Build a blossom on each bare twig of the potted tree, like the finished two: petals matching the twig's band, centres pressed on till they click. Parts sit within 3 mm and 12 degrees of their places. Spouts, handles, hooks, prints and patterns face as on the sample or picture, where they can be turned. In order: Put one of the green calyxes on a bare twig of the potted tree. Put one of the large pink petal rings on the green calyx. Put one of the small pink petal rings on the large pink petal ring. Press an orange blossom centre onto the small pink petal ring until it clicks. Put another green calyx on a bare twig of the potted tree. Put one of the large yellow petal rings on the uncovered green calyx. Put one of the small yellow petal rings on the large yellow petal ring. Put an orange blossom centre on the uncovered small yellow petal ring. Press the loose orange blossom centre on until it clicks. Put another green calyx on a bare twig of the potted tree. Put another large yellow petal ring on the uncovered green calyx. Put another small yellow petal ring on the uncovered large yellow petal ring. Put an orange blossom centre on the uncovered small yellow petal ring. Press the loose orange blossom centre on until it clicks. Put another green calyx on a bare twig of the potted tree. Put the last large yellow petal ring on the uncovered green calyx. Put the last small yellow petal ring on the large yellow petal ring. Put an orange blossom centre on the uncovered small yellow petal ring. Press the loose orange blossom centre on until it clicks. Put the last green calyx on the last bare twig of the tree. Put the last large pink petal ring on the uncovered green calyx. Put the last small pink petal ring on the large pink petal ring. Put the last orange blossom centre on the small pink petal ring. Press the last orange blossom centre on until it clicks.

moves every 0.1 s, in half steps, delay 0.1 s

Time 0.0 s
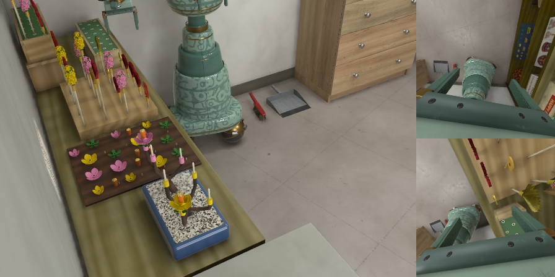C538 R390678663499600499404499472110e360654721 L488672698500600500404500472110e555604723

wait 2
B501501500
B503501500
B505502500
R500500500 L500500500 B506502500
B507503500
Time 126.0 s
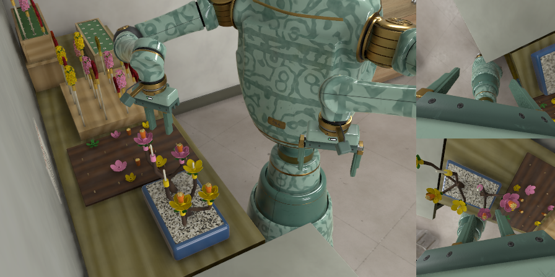C538 R450663470500600500412501547042e426629535 L555672432500600500403500523110e621605403

R404500559e493500576
R408518559e500514569
R417546551
R428568544
R445588535
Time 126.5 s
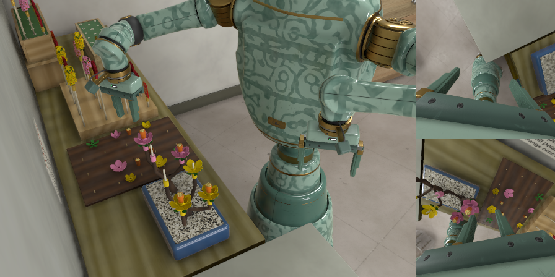C538 R426665485501600500412501547042e425631554 L555672432500600499403500523110e621605403

R460600526
R476608516e527564518
R489612508498498502500
R498614500
R502614498
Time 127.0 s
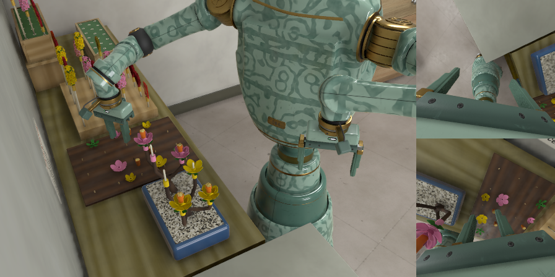C538 R416690491501600500411500546042e431645561 L555672432500600499403500523110e621605403

R504608497
R504600499
R504580497
R506558497
R504532497
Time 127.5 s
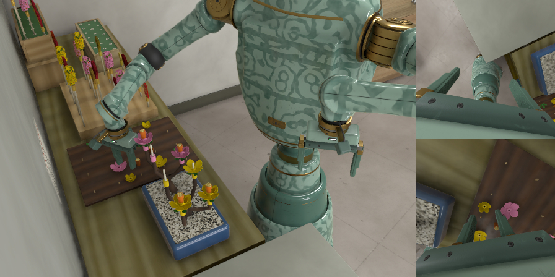C538 R415716491500600500411500546042e438657560 L555672432500600499403500523110e621605403

R502512500
hold
hold
hold
hold
R502516500
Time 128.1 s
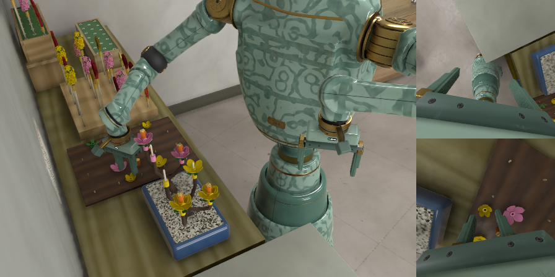C538 R416721491500600500411500546042e439659559 L555672432500600499403500523110e621605403

R502534498
R502540500
R500532500
R500518500
hold
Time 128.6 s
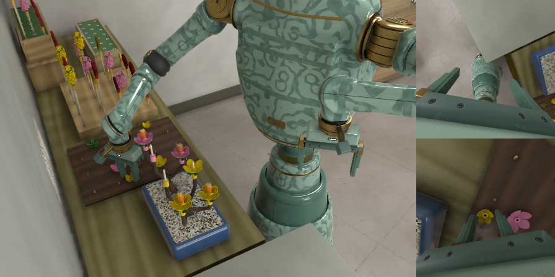C538 R416728491500600500411500546042e441662558 L555672432500600499403500523110e621605403

hold
R500498500500500500497
hold
R500498500500500500497
hold
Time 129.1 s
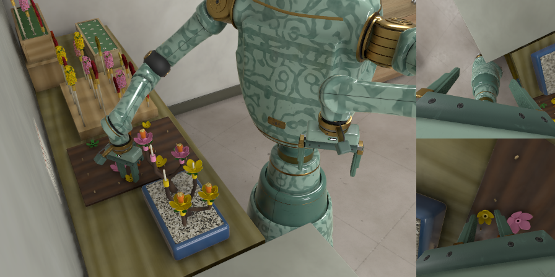C538 R416728491500600500411500546036e441662558 L555672432500600499403500523110e621605403

R500498500500500500497
hold
R500500502500500500497
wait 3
R500472500
R500442500e487484510
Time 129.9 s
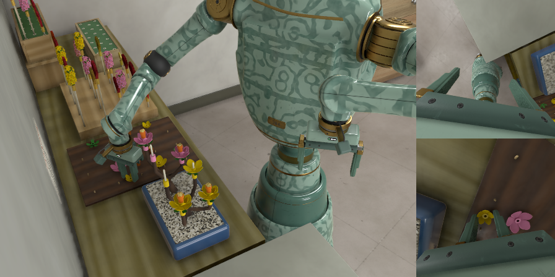C538 R416728491500600500411500546033e441662558 L555672432500600499403500523110e621605403

R500412500
R500396500
R500386500
R500386500
R500386502
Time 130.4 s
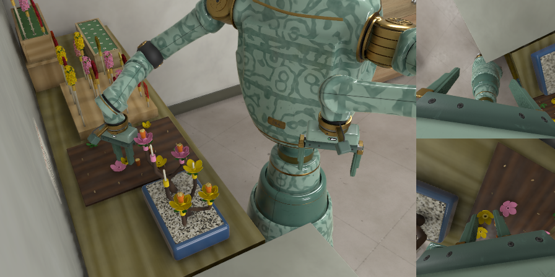C538 R416706491499600500411500546033e435653561 L555672432500600499403500523110e621605403

R502386500
R507386495
R515388490
R529394481e478446473
R548404470e482450462
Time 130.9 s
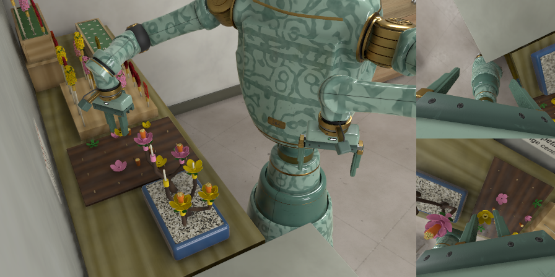C538 R417677490499600500411500546033e428638560 L555672432500600499403500523110e621605403

R566426457e486458450
R581444449e490464437
R588472444e497478430
R592490441e503490427
R594508441e510502422
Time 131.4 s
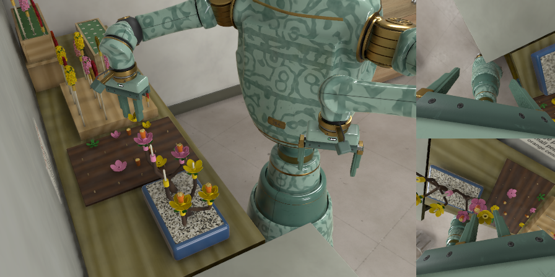C538 R435660479499600500411500546033e425628546 L555672432500600499403500523110e621605403

R594520441e518512418
R592530441e524522419
R588540444500502498500e531530424
R581548449e534538432
R570548457e536540444
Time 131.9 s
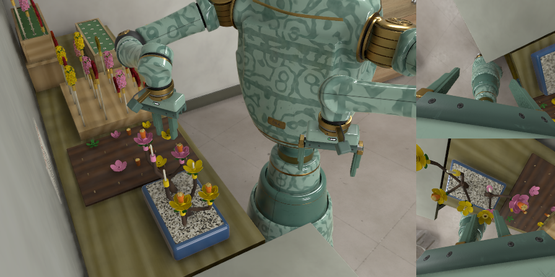C538 R458666463500600500411500547033e430631526 L555672432500600499403501523110e621605403

R552546468e532540461
R535538478e525534476
R519522491
hold
R502500500
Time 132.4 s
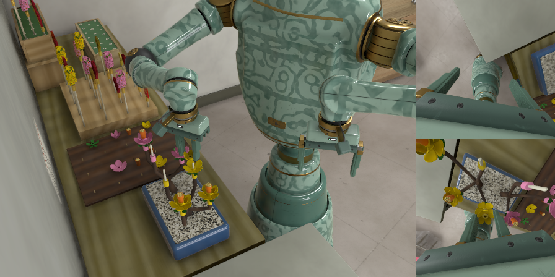C538 R471677455500600500412500547033e437640516 L555672432500600499403500523110e621605403

hold
R500500502
R503506506
R507514509
R507516507
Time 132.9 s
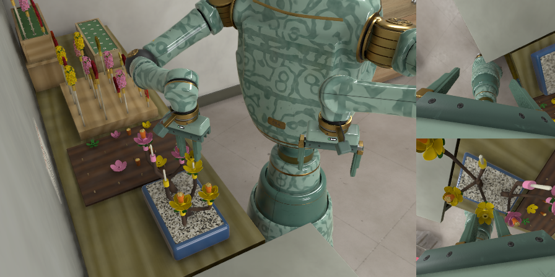C538 R471678456500600500412500547033e437640517 L555672432500600499403500523110e621605403

R503514504
R500512502
R500512500
R500516500
R502522502
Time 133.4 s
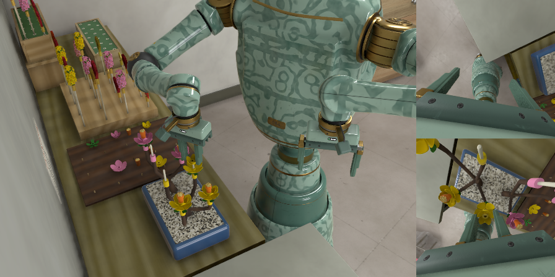C538 R472681456500600500412500547033e437643518 L555672432500600499403500523110e621605403

R500520502
R500514500500500500509
hold
hold
hold
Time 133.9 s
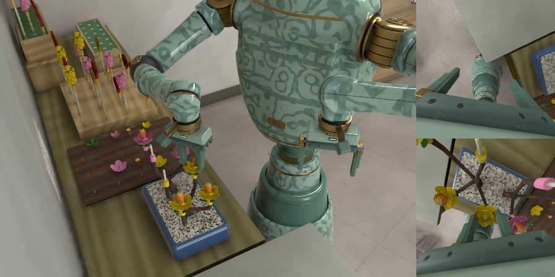C538 R472685456500600500412500547042e439646518 L555672432500600499403500523110e621605403

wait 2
R495476509e492488503
R489456522e479470511
R471454551e464464544
R456468580500502500484e457472577
R444482596e461484603
R441496600e469490614
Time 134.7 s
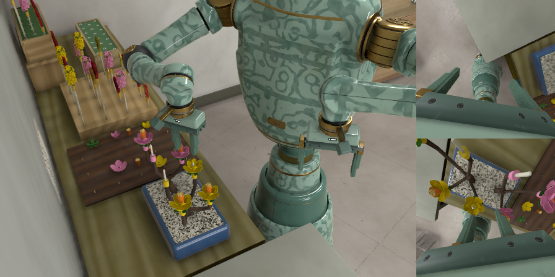C538 R466677466500600499412500547042e432640527 L555672432500600500403500523110e621605403

R438508599502502500500e480496620
R436516595e490498621
R433524591e502498619
R433534589500502502500
R434544583500504502500
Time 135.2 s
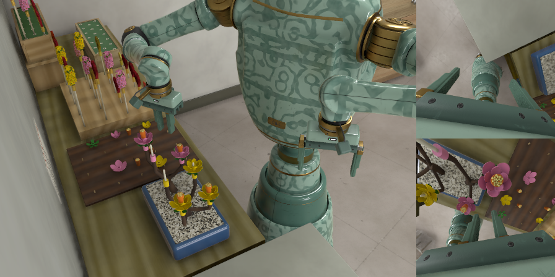C538 R450679490501600500412501548026e428639557 L555672432500600500403500523110e621605403

R433552575
R433564563500502500500
R433574553500502500500
R439584538
R443592523500502502500
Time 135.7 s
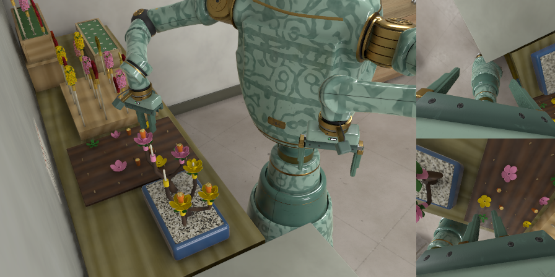C538 R433694508500600500413501550026e432635581 L555672432500600499403500523110e621605403

R453594507
R461586496
R472572488
R482552487500502500500
R492528489
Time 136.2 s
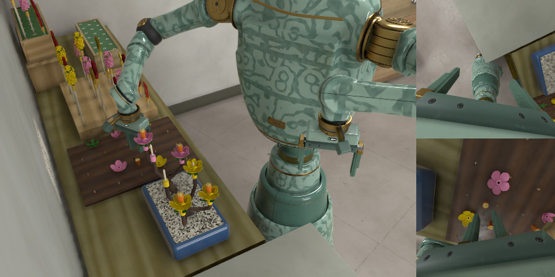C538 R421717511500600500414500551026e435644579 L555672432500600499403500523110e621605403

R499510494
hold
hold
hold
hold
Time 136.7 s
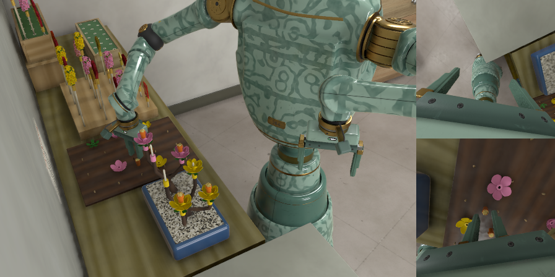C538 R420720509500600500414500551026e436647577 L555672432500600499403500523110e621605403

hold
R500498498
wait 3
R502516502
R502532502
R502538502
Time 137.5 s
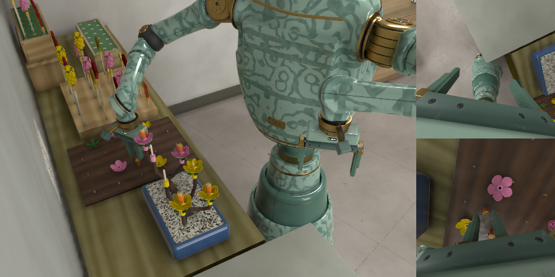C538 R420722509500600500414500551026e436648577 L555672432500600499403500523110e621605403

R500530500
R502516500
hold
hold
R500500500498500500474
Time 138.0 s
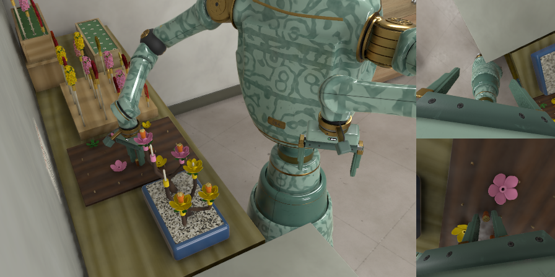C538 R420728509500600500414500551026e438651576 L555672432500600499403500523110e621605403

hold
R500500502500500500500
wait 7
R500474502
R500444500
R506416497
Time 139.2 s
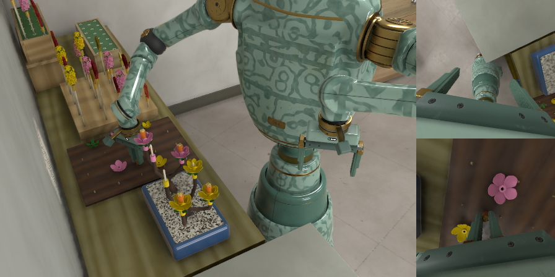C538 R420726509500600500414500551015e437650576 L555672432500600499403500523110e621605403

R513400494
R524396488
R533398481
R546406473
R556412467
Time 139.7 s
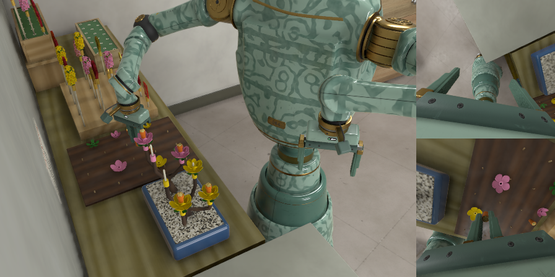C538 R424702507499600499414500552015e433639579 L555672432500600499403500523110e621605403

R565420462
R570426457
R576436452
R579444447502498500500
R580452443e487502405
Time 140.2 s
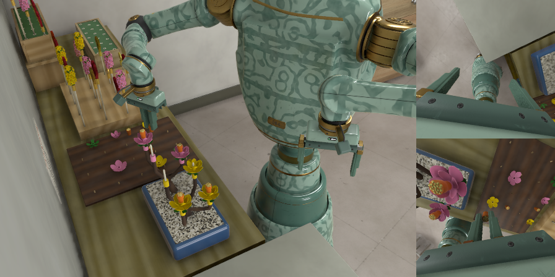C538 R441682497500600499414500552015e429637568 L555672432500600499403500523110e621605403

R581458437e490498398
R581466433e497494391
R578474429e505490390
R573484422e515494388
R564494417e526500393
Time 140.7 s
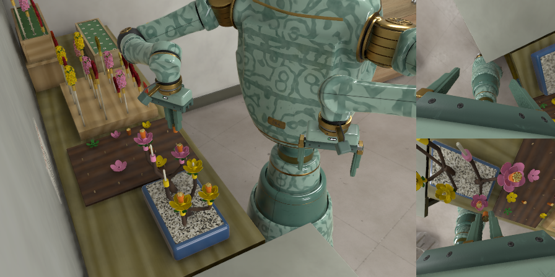C538 R461672480499600500414499551015e427635541 L555672432500600499403501523110e621605403

R547508414e532512406
R530516417e537518424
R512522431e533524448
R498520450e524522470
R494514475e512518488
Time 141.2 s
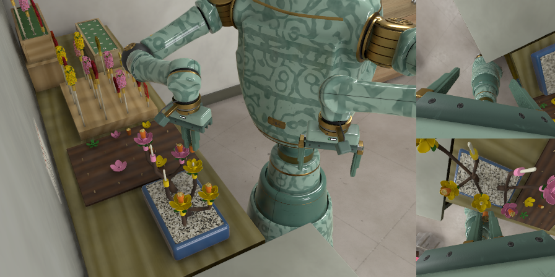C538 R472674459500600501414499551015e435637518 L555672432500600499403500523110e621605403

hold
hold
hold
R503508504
R503516504
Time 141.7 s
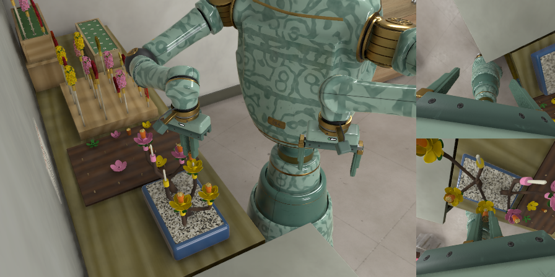C538 R472676456500600500414500551015e437639516 L555672432500600499403500523110e621605403

R503518504
R500516502
R500514502
R500512502
R500510500
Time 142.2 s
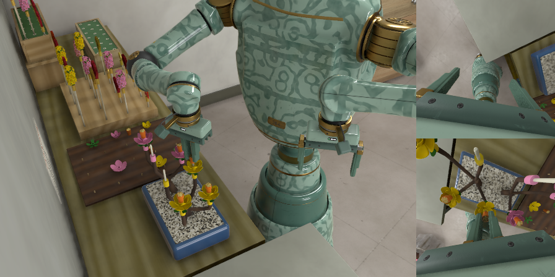C538 R472680456500600500414500551015e437642517 L555672432500600499403500523110e621605403

R500512500500500500512
hold
hold
hold
hold
R502484500
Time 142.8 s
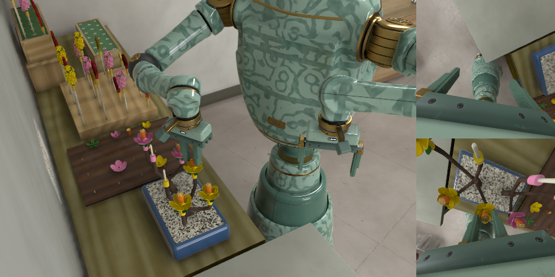C538 R472682456500600500414500551027e438644518 L555672432500600499403500523110e621605403

R500472500500500500473
R500478502
hold
hold
hold
R500504500
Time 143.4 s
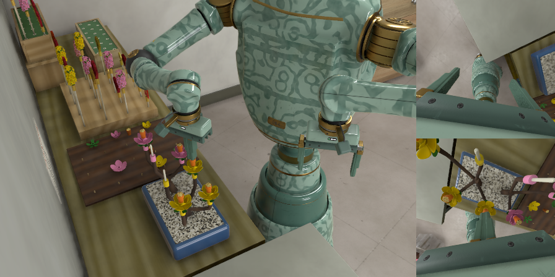C538 R472678457500600500414500551000e437641517 L555672432500600499403500523110e621605403

R500510500
R502518500e509522505
R502522502
R500524502
hold
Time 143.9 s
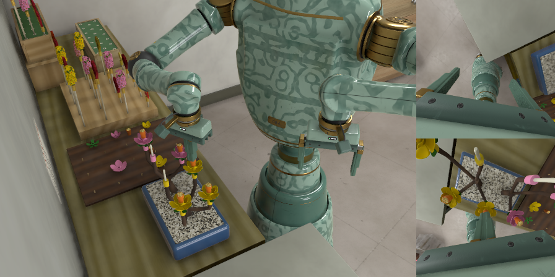C538 R472680456499600499414500551000e438643517 L556672432500600499403500523110e621605403

hold
R500528502
R500532502
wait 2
R500524502
R500514502
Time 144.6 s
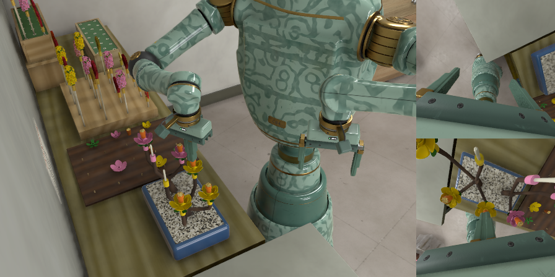C538 R472680456500600499414500551000e438643517 L556672432500600499403500523110e621605403

R500500502
R500490502500500500527
R500488502
hold
hold
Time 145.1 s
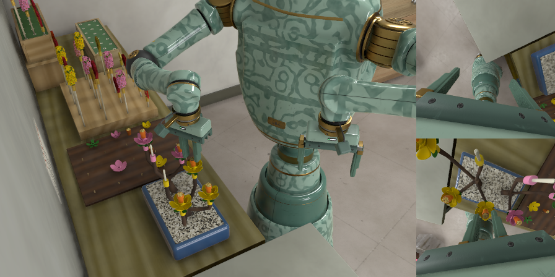C538 R472678456500600500414500551027e437641517 L555672432500600499403500523110e621605403

R500502500
R500516500
R502528500e511528504
R502522500e509524503
R500508500e504510501
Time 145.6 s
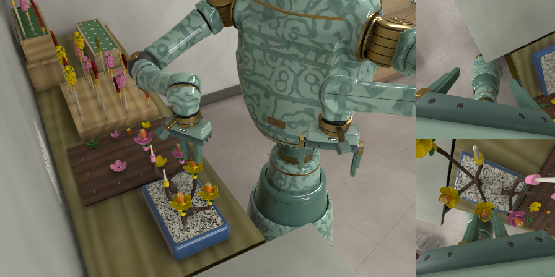C538 R472681456500600500414500551027e438644518 L555672432500600499403500523110e621605403

hold
R500500502500500500473
hold
hold
hold
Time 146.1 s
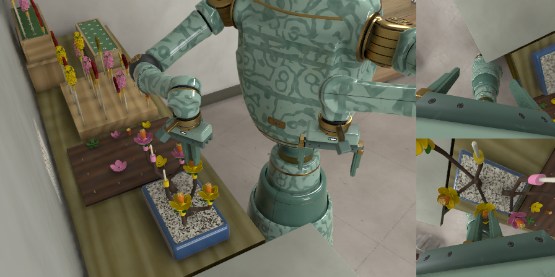C538 R472682456500600500414500551015e438645518 L555672432500600499403500523110e621605403

hold
R500496500
R500494500
R500492500
hold
hold
R500492500500500500512
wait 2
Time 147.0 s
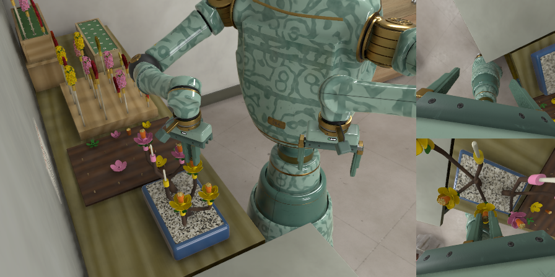C538 R472682456500600500414500551019e438645518 L555672432500600499403500523110e621605403

hold
hold
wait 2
R498476510500502500526
R493452523500506500500
R483454557500510500500
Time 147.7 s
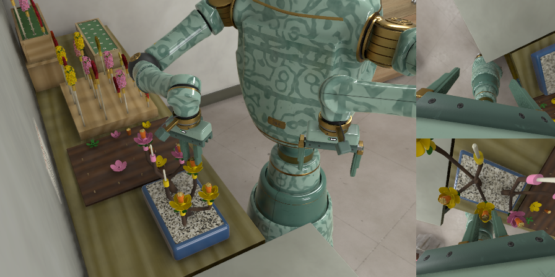C538 R472680457500600500414500552028e437643518 L555672432500600499403500523110e621605403

R474474591500512500500e458478581
R467496612500514500500e462494607
R467512614502516500500e472502618
R469528612502516500500e485506624
R470538608502516500500e494510630
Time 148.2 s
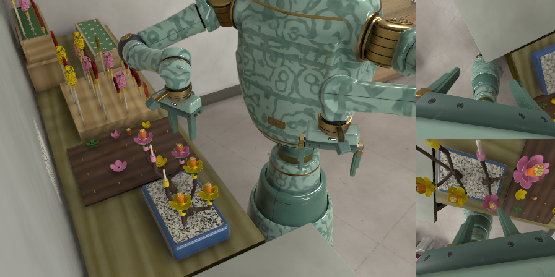C538 R465675479500600499421500561052e428637538 L555672432500600500403500523110e621605403

R470550606502516500500
R471558600502514500500
R474568591500514500500
R478578582500514500500
R481590574500516500500
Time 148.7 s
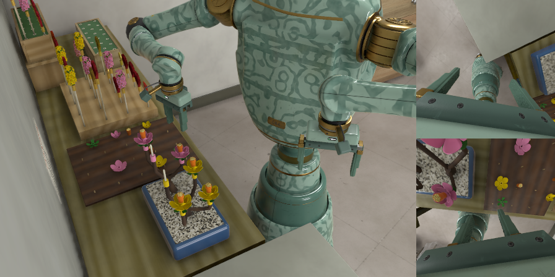C538 R457688505500600500429500571052e430638571 L555672432500600500403500523110e621605403

R483594561500516500500
R485596549500514500500
R489592536500512500500
R494576525500510500500
R496556515500508500500
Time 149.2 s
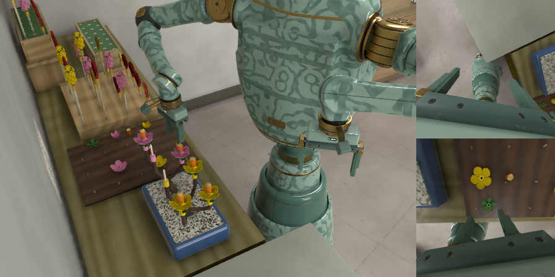C538 R453713520500600500439500579052e435636586 L555672432500600499403500523110e621605403

R499530506
hold
hold
hold
hold
hold
